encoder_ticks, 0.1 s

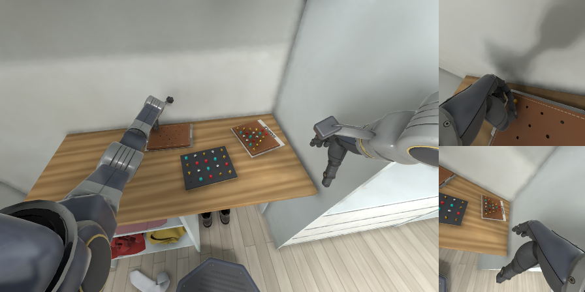R joints 58 94 -56 127 79 -100 64, 386 -183 297, 0 1 -100, 100 2 0, 96, tips 15 -12 123, 21 106 124, 4 106 125, -13 107 122, -28 104 102. L joints 25 66 -40 20 3 -61 65, 680 483 22, 4 1 -100, -42 -91 -2, 0, tips 17 -38 104, 20 -51 104, 6 -44 72, -10 -40 64, -22 -39 58. Torso joints 561. Base. Camera 104 11 620, 65 13 -75, 19 -98 0
2703,3118,1411,3495,2950,907,2779,96,15,-12,123,21,106,124,4,106,125,-13,107,122,-28,104,102,2332,2805,1596,2276,2081,1359,2782,0,17,-38,104,20,-51,104,6,-44,72,-10,-40,64,-22,-39,58,561,0,0,2048

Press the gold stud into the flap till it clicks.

2704,3120,1414,3492,2953,906,2777,96,15,-12,123,21,106,124,4,106,125,-13,107,122,-28,104,102,2327,2811,1600,2271,2085,1336,2774,0,17,-37,106,19,-56,108,6,-44,72,-10,-40,64,-21,-39,57,560,0,0,2048
